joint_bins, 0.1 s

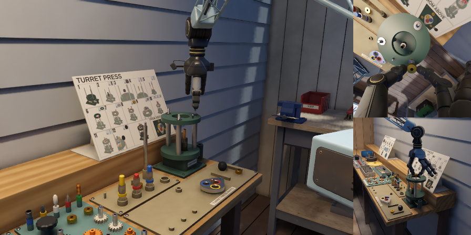R joints -11 55 -27 68 24 61 14, 908 -39 263, 2 -1 -100, 86 -50 2, 22, tips 0 -24 177, 30 126 155, 0 21 179, -30 126 156. Torso joints 696. Camera -99 604 488, 85 -47 -24, -48 -88 2

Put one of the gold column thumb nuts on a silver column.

129 129 129 127 129 129 127 11 128 128 128 128 128 128 128 128 128 128 128 128 128
